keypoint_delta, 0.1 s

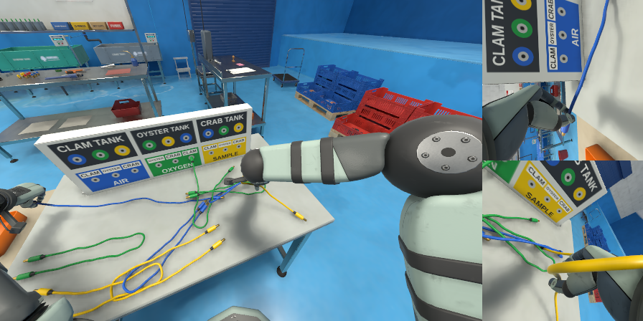R 60 445 371, 7 100 2, 16 -3 99, 7, tips 13 25 104, 13 55 105, 5 36 62, -8 33 55. L -675 458 304, -54 83 12, -14 5 -99, 0, tips 14 -32 105, 13 -47 106, 6 -38 53, -9 -35 47. Base. Head 7 41. Camera 1369, 0 66 75, 100 0 0

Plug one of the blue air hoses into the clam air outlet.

R524464498516499507508499498t499499500i499501500m500501500r500501500 L500500500500500495501499504t502475489i505525488m500501500r500500500 B500500500
